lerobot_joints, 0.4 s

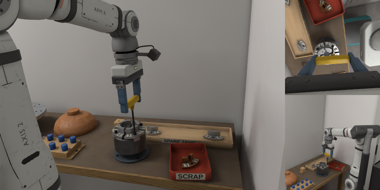R joints 9 -9 114 -1 76 85, 397 -59 194, -2 -1 -100, -100 7 2, 81. Torso joints 396. Camera -198 -310 438, 89 32 -32, 31 -95 -8
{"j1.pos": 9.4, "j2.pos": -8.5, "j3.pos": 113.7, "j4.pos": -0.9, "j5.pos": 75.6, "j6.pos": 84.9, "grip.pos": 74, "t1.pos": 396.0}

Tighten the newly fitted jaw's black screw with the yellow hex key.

{"j1.pos": 9.7, "j2.pos": -8.6, "j3.pos": 112.9, "j4.pos": -0.4, "j5.pos": 76.2, "j6.pos": 98.6, "grip.pos": 65, "t1.pos": 396.0}
